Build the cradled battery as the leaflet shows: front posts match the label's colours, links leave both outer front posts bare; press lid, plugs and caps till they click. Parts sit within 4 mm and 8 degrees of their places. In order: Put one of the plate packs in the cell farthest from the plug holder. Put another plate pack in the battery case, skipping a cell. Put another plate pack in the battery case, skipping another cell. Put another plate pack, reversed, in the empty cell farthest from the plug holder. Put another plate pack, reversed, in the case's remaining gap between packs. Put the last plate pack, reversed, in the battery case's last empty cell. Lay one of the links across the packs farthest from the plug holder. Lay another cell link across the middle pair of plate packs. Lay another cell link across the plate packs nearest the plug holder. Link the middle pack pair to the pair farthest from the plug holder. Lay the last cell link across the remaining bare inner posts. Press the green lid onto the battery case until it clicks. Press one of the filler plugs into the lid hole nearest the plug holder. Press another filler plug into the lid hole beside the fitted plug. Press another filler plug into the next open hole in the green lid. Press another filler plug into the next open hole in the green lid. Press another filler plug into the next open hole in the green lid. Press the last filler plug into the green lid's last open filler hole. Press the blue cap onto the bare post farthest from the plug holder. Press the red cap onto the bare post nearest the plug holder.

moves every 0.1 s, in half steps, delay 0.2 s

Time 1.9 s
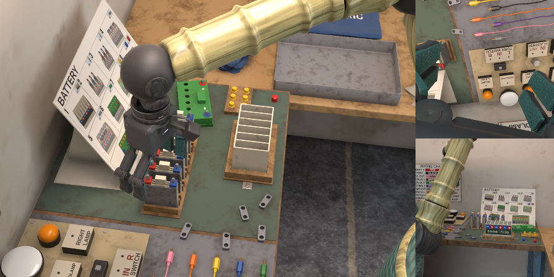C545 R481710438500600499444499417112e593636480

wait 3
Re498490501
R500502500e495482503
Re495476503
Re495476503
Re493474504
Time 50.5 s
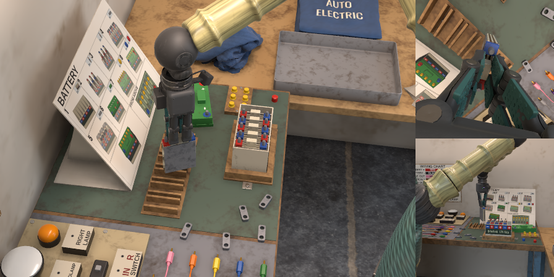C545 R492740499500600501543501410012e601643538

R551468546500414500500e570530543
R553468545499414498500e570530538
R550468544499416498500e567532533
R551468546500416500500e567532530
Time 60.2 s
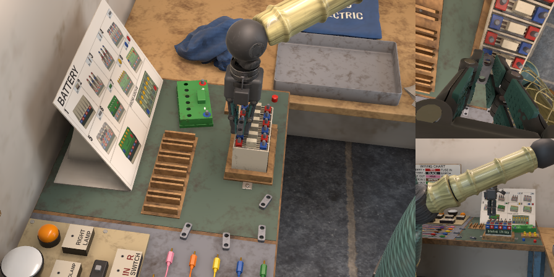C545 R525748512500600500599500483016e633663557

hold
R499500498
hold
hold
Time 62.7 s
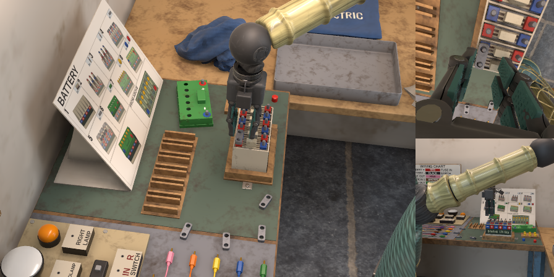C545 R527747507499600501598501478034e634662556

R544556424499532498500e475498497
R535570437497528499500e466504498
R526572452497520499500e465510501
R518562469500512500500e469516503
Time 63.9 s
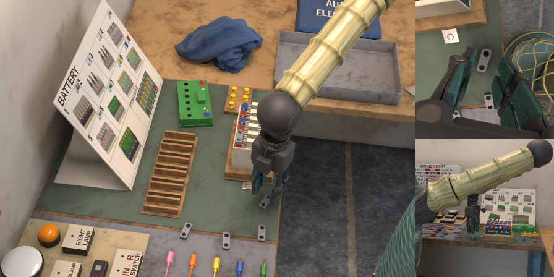C545 R541771483500600501584500445034e622663555

R497534499500498500500
R499538498e483524506
R499532498498498501500
R500522500
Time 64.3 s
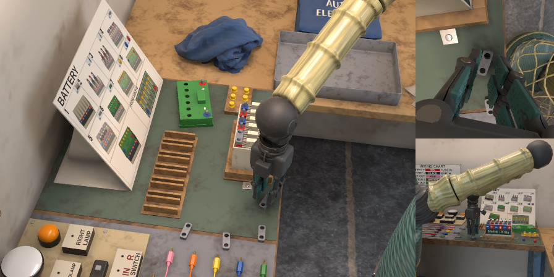C545 R540777483500600501584500446022e619666556

R500510500
hold
hold
R500500500500500500478
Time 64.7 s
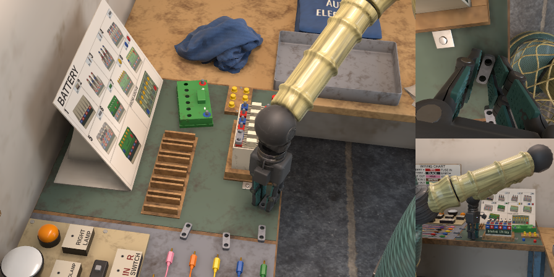C545 R540781483500600500585500447022e618668557

hold
hold
hold
R499496498
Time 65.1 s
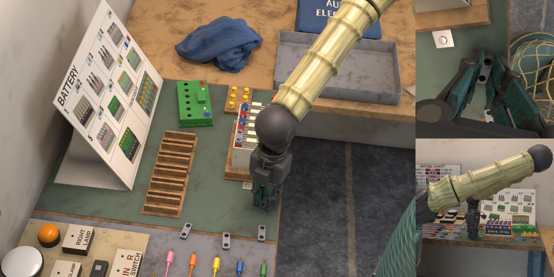C545 R540781483500600500585500447016e618668557

R499484498
R500468500
R498448508500498500500
R494430516502496499500e537476498
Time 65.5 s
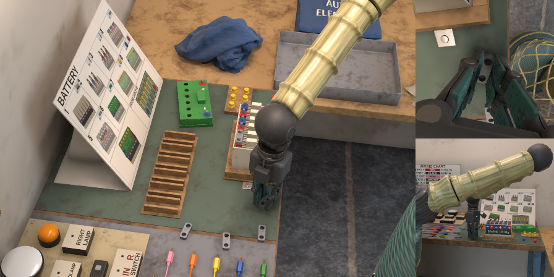C545 R540779483500600500585500447016e618667556

R490416528502492499500e547478498
R488412536500490500500e553478497
R488420536499490498500e546480497
R487432532500490500500e534486497
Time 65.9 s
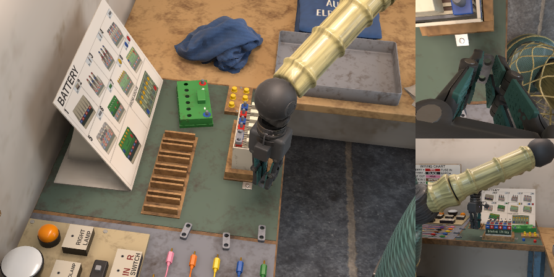C545 R539763487499600500587501451016e627662556

R487454528502492499500e521492499
R490472528502492499500
R485482543500488500500
R478484562500482500500
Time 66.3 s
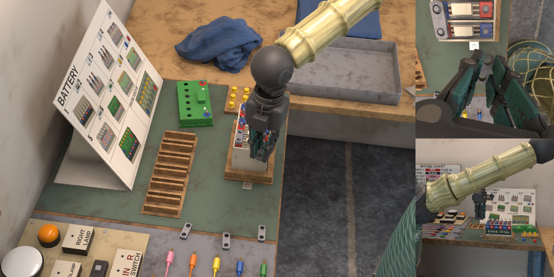C545 R536750495500600500591500458016e636659555

R473484580500478500500
R468484590500476500500e517522511
R469486584502476499500e512522511
R473492572503480501500
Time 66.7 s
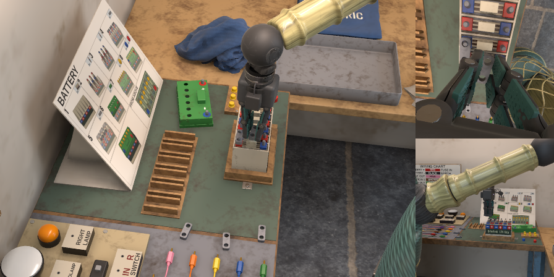C545 R531746512500600499596500472016e640663557

R481504548503486501500
R490512528503492501500
R495518510501496502500
R498520501
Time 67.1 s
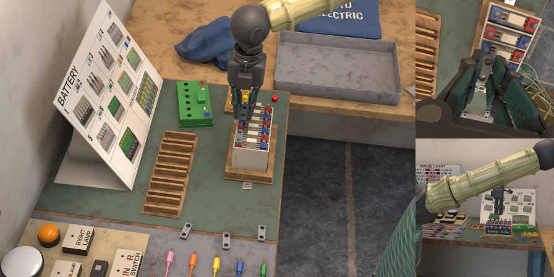C545 R527746523500600500598500483016e640665558

R501514497
hold
hold
R500500500
